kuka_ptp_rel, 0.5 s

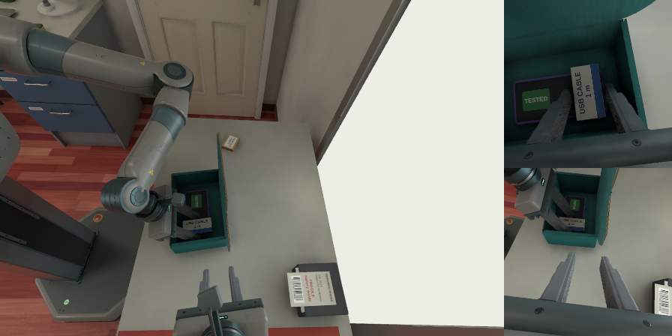R joints 83 49 -81 87 119 -76 -62, 641 -208 192, -10 61 -78, 99 11 -3, 40. L joints 75 9 -97 111 49 -96 111, 551 -46 32, 43 7 -90, 15 -99 0, 57. Torso joints 713. Base. Camera 667 -285 713, 7 55 -83, 100 -2 8

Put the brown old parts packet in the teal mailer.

R: PTP_REL {A1 0.04, A2 -0.09, A3 -0.03, A4 0.00, A5 -0.05, A6 0.01, A7 0.11}
L: PTP_REL {A1 6.62, A2 8.83, A3 5.97, A4 6.86, A5 10.92, A6 0.04, A7 -8.01}
L: GRIP(67.5)
